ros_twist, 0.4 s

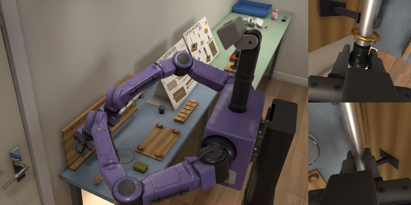R 602 48 146, 37 -3 -93, 92 -8 37, 21. L 617 210 145, 47 -4 -88, -88 8 -47, 39. Base. Camera -23 1049 1073, 30 -78 -55, -92 -38 4

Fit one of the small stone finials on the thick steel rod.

right_twist: {linear: {x: 0.000, y: 0.000, z: 0.000}, angular: {x: 0.00, y: 0.00, z: 0.00}}
right_gripper: {position: 0.000}
left_twist: {linear: {x: 0.000, y: 0.000, z: 0.000}, angular: {x: 0.00, y: 0.00, z: 0.00}}
left_gripper: {position: 0.052}
cmd_vel: {linear: {x: 0.000, y: 0.000}, angular: {z: 0.000}}
